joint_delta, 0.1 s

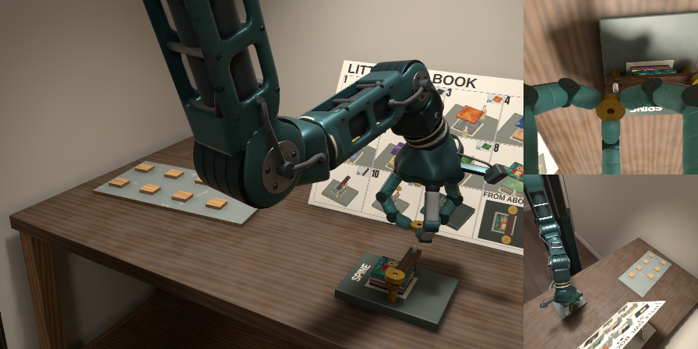R joints -11 12 92 -13 -66 -160, 511 62 932, 0 0 -100, -99 13 0, 22, tips 0 -19 136, 16 9 136, -17 10 136. Torso joints 827. Base. Camera -89 -414 1330, 51 77 -39, 84 -55 2

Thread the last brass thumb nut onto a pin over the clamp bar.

R500500501500500500485t500503499i498496498m503495497 B500500500
